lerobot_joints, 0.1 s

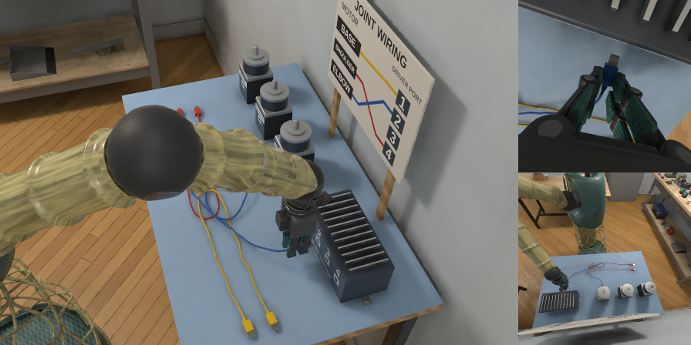R joints 146 41 -4 106 -49 -42 36, 655 -522 68, 0 0 -100, -41 -91 0, 17. Torso joints 641. Camera 103 -985 1113, 46 49 -74, 74 -67 1
{"j1.pos": 146.0, "j2.pos": 41.1, "j3.pos": -3.8, "j4.pos": 106.4, "j5.pos": -49.4, "j6.pos": -41.7, "j7.pos": 35.7, "grip.pos": 15, "t1.pos": 641.2}

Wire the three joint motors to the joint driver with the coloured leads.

{"j1.pos": 145.3, "j2.pos": 41.0, "j3.pos": -3.2, "j4.pos": 105.7, "j5.pos": -49.1, "j6.pos": -41.8, "j7.pos": 35.5, "grip.pos": 0, "t1.pos": 641.2}
